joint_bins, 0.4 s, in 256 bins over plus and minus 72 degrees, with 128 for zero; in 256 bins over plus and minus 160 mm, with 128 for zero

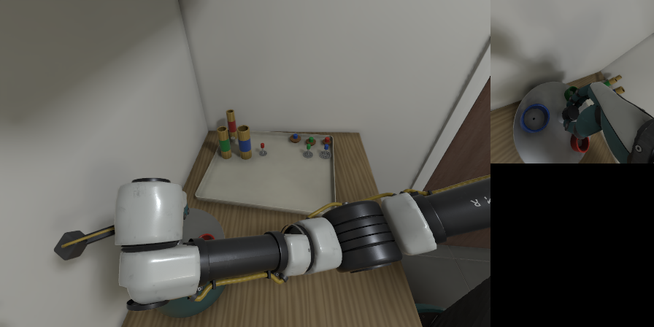R joints 58 33 61 -16 -106 72, 515 -607 907, 1 0 -100, -22 -98 0, 24, tips 14 27 124, 24 66 125, 6 66 125, -10 42 56, -22 42 51. Torso joints 240. Base. Camera 520 -283 1325, -39 -63 -67, -80 59 -9

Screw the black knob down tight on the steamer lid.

129 128 126 127 127 131 60 126 112 133 129 136 130 128 135 131 128 128 128 128 128 128 128 128 128 128
